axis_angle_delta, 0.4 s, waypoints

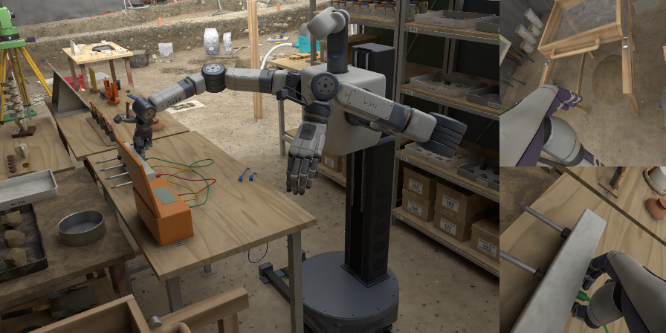R 666 -475 855, 9 25 -96, -4 -97 -25, 27, tips 14 26 124, 23 69 124, 7 67 125, -10 41 63, -22 40 57. L 482 414 1073, -8 -14 -99, -83 -53 15, 96, tips 15 12 123, 21 -106 124, 4 -106 125, -13 -107 122, -28 -104 102. Base. Camera 1072 1314 1600, -41 -81 -42, -88 47 -7

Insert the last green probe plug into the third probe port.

right position: -2.2 0.0 2.8; rotation: 0.17 -0.54 0.83 0.1; gripper: 2.8; thumb: 0.0 -0.1 0.0; index: 0.0 -0.1 0.1; middle: 0.0 0.0 0.0; ring: 0.0 0.0 0.3; little: 0.0 0.0 0.1
left position: 0.0 0.0 0.0; rotation: -0.51 -0.85 -0.10 0.2
base: 0.0 0.0 0.1
